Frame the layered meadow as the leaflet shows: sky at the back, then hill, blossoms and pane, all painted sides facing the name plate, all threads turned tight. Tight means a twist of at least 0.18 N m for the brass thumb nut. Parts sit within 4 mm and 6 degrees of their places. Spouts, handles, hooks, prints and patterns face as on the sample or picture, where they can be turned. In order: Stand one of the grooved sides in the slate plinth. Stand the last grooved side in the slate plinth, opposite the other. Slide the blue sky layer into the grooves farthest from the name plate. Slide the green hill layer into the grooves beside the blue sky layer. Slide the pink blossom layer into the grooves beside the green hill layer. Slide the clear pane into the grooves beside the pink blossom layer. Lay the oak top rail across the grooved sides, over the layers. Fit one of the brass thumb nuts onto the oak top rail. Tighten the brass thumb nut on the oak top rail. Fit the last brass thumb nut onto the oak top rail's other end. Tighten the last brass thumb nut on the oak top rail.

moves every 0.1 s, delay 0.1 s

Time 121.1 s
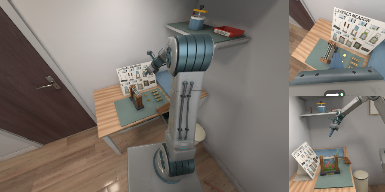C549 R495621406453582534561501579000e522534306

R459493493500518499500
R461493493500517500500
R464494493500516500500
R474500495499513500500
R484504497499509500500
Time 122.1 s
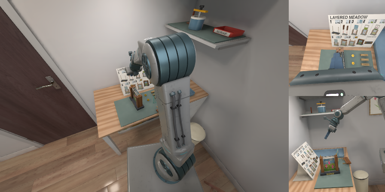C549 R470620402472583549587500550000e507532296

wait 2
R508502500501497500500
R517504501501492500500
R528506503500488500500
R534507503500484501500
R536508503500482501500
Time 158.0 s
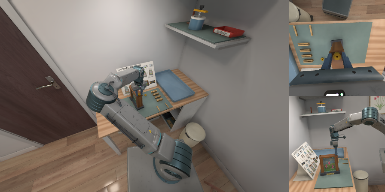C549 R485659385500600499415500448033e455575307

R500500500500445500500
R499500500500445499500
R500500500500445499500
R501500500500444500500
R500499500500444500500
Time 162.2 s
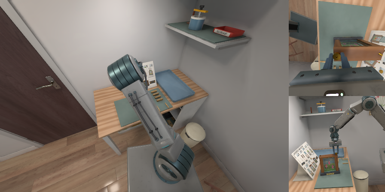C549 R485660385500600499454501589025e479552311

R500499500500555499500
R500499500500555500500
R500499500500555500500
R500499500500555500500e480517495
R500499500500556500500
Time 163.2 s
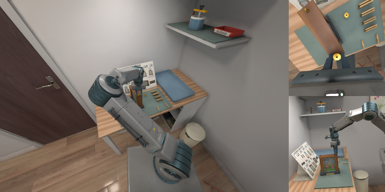C549 R485659385501600499600499506025e459568307

R500499500500555500500
R500499500500555499500
R500499500500555499500
R500499500500555500500e490519501
R500499500500556500500
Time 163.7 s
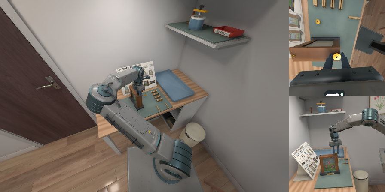C549 R485659385501600499556498417025e453577306

R500499500500556500500
R500499500500555500500
R500499500500555500500e493516501
R500499500500555500500
R500499500500555500500
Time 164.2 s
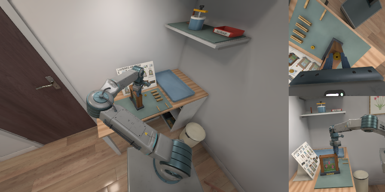C549 R485659385501600499457499410025e448587306

R500499500500552500500e496513501
R501499500500533500500
R501499500500511500510
R501499500500502500508
R501500500500496500500
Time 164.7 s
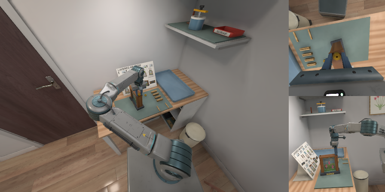C549 R485659385501600499405500469035e446592307

R500501500500477500500
R500500500500456500500e504490500
R501500500500446500500
R501500500500445500500
R500500500500445500500e506486500
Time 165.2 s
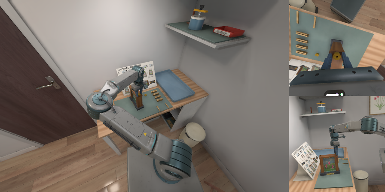C549 R485659385501600499427500432033e448588307

R500499500500445500500
R500500500500445500500
R500500500500444500500e507485500
R500500500500444500500
R500500500500445500500
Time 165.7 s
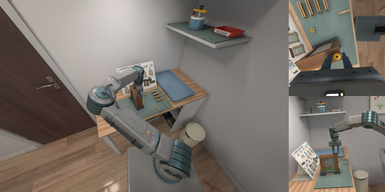C549 R485659385501600499522498402033e452579307

R500499500500445500500
R500499500501445500500e510484499
R500500500501445500500
R500500500500445500500
R500499500500445500500
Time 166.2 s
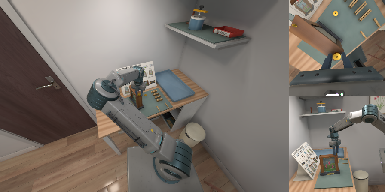C549 R485660385501600499595498470033e458570307

R500499500500445500500
R500500499500445500500e514485502
R501500500500445500500
R500500500500444500500
R500500500500444500500
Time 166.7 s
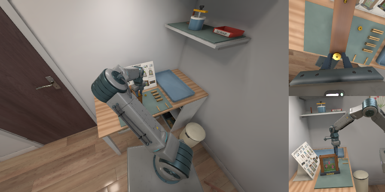C549 R485660385501600499574500568033e466561308

R500500499500445500500
R501499499500445500500
R501499500500445500500e518489504
R501500501500445500500
R500500500500445500500
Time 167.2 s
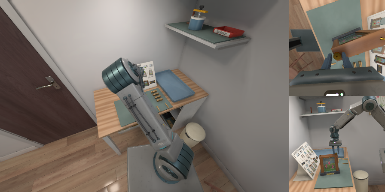C549 R485660385501600499478501598033e477553310

R500499500500449500500
R500499500499468500500
R500500500500489500500
hold
hold
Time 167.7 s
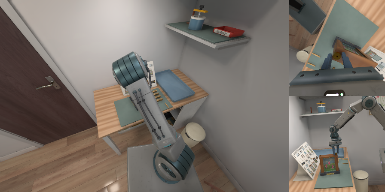C549 R485660385500600499414501551033e484550312

hold
R500500500500500500467
R500500500
hold
hold
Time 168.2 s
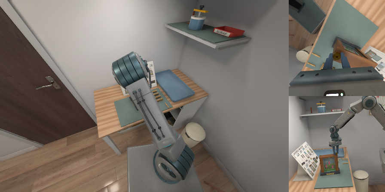C549 R485660385500600499414501551025e484550312

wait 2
R500500500499523500500
R500500500499546500500
R500500500500555500500e478511494
R500500500500555499500
R500500500500555499500
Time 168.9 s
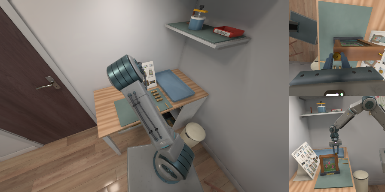C549 R485660385500600499445501583025e478553311

R500500500500555500500
R500500500500555500500
R500500500500555500500e480516496
R500500500500556500500
R500500500500556500500
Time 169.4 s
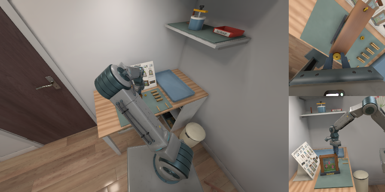C549 R485660385501600499544500590025e468560308

R500500500500555500500
R500500500500555500500
R500500500500555500500e483520498
R500500500500555500500
R500500501500555500500
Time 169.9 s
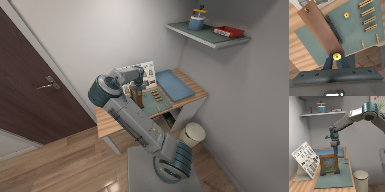C549 R485659385501600499600499496025e459569307

R500500501500555500500
R500500501500555500500e488519500
R500500500500555500500
R500500500500555500500
R501500500500556500500
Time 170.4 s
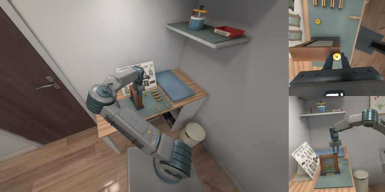C549 R485660385501600499547499412025e452578306

R501500500500556500500e492518501
R501500500500555500500
R501500500500555500500
R501500500499555500500e494516501
R500500500499556500500
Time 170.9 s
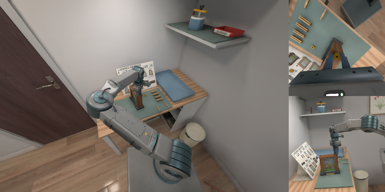C549 R485659385501600499457499410025e448587306

R500500500500552500500
R500500500500532500500
R501500500500511500510
R501500500500502500508
R500500500500496500500
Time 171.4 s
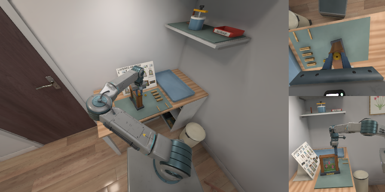C549 R485659385501600499405500469035e446592307

R500500500500477500500e501498501
R500500500500456500500
R501500500500446500500
R501500500500445500500
R500500500500445500500e506487500
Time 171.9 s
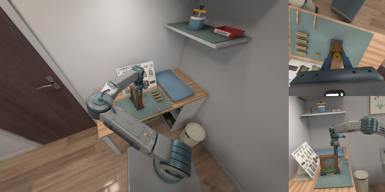C549 R485660385501600499435500424033e448588307

R499500501500445500500
R500500500500445500500
R500499500500444500500e507485500
R500499500500444500500
R500500500500445500500
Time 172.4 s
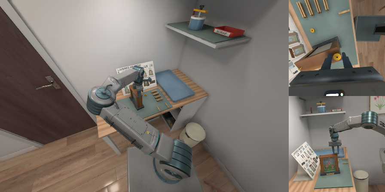C549 R485660386501600498532498405033e451580307

R500500500501445500500
R500499500501445500500e509485499
R500499500500445500500
R500500500500445500500
R500500500500445500500
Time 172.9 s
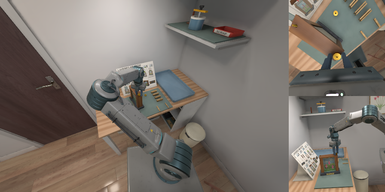C549 R485660385501600499598499480033e457571307

R501500499500445500500
R500500500500444500500
R500500500500445500500e514486502
R500499500500445500500
R500500499500445500500
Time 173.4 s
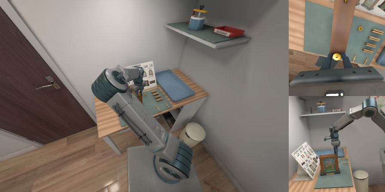C549 R485660385501600499573500568033e466562308

R501500500500445500500
R501500500500445500500
R500499500500445500500
R500499499500445500500
R501500500500445500500e517491505
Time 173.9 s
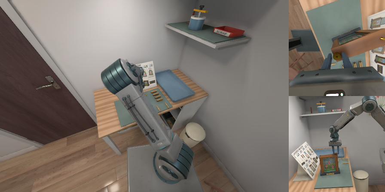C549 R485660385501600499468501595033e476554311

R501500500500448500500
R500500500500468500500
R500499500500489500500
hold
hold
